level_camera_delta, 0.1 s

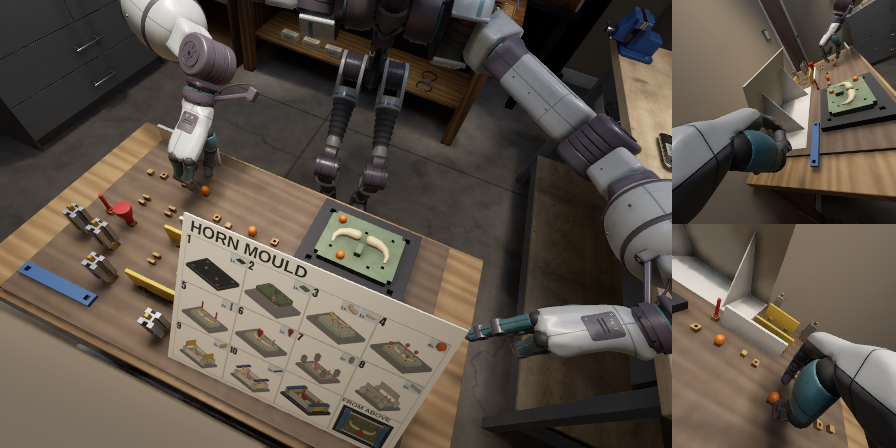R -232 625 521, -2 100 -3, -39 -4 -92, 16, tips 21 32 153, 23 84 155, 9 54 92. L 372 541 148, -14 99 0, 98 14 10, 0, tips 44 -96 117, 40 -136 150, 8 -50 80. Base. Camera 1494, 11 82 56, 99 -13 0

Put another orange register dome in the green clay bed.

R500504500t500500500i500500499m500500500 Lt500500500i500501500m500500500 B500500500
